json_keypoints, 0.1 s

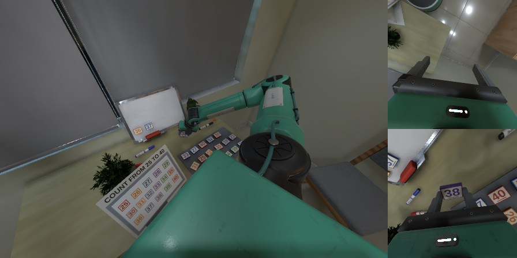R 517 -460 866, 40 0 -92, -63 -73 -27, 51. L 504 497 1304, 0 0 -100, 0 100 0, 110. Base. Head -50 45. Camera 106 -62 1484, 45 -54 -71, -77 -64 0
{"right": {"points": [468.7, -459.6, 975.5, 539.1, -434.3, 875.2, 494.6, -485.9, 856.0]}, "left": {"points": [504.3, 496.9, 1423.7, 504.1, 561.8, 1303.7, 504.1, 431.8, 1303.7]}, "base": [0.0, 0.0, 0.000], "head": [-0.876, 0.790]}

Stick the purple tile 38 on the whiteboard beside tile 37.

{"right": {"points": [521.9, -442.6, 969.4, 598.6, -425.8, 873.5, 568.2, -477.9, 860.0]}, "left": {"points": [504.3, 497.0, 1423.8, 504.3, 561.8, 1303.7, 504.3, 431.8, 1303.9]}, "base": [0.0, 0.1, 0.000]}
